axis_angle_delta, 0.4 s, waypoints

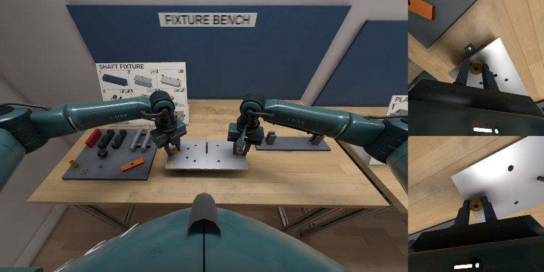R 450 -138 58, 0 -1 -100, 20 98 -1, 28. L 455 118 59, 1 0 -100, 64 -76 1, 29. Base. Head 0 46. Camera 110 0 493, 70 0 -72, 0 -100 0

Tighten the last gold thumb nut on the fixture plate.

right position: 0.0 0.0 0.0; rotation: 0.01 -0.01 -1.00 52.0; gripper: 0.0
left position: 0.0 0.0 0.0; rotation: 0.01 0.00 -1.00 53.0; gripper: 0.0
base: 0.0 0.0 0.0
head: 0.1 -0.1
